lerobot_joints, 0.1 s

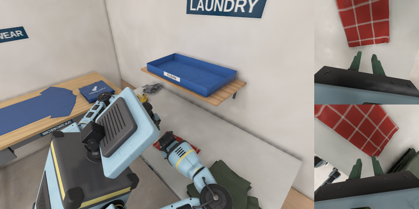R joints 135 30 -95 117 -98 83 25, 494 -80 87, 32 4 -95, 84 -47 27, 30. L joints 132 44 -92 111 86 -81 -33, 534 169 86, 26 -9 -96, -95 18 -27, 30. Torso joints 320. Base. Camera 124 -463 860, 46 66 -59, 80 -60 -6
{"right_j1.pos": 135.3, "right_j2.pos": 29.9, "right_j3.pos": -94.6, "right_j4.pos": 116.6, "right_j5.pos": -98.3, "right_j6.pos": 83.3, "right_j7.pos": 25.1, "right_grip.pos": 27, "left_j1.pos": 132.3, "left_j2.pos": 43.7, "left_j3.pos": -92.5, "left_j4.pos": 111.3, "left_j5.pos": 86.1, "left_j6.pos": -80.8, "left_j7.pos": -32.7, "left_grip.pos": 28, "t1.pos": 320.4, "forward.pos": 0.0, "left.pos": 0.0, "turn_left.pos": 0.0}

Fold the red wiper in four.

{"right_j1.pos": 134.9, "right_j2.pos": 26.5, "right_j3.pos": -94.0, "right_j4.pos": 113.7, "right_j5.pos": -96.3, "right_j6.pos": 84.5, "right_j7.pos": 31.1, "right_grip.pos": 27, "left_j1.pos": 133.2, "left_j2.pos": 42.0, "left_j3.pos": -93.6, "left_j4.pos": 105.1, "left_j5.pos": 89.5, "left_j6.pos": -81.8, "left_j7.pos": -44.9, "left_grip.pos": 28, "t1.pos": 320.9, "forward.pos": 0.0, "left.pos": 0.2, "turn_left.pos": 0.0}
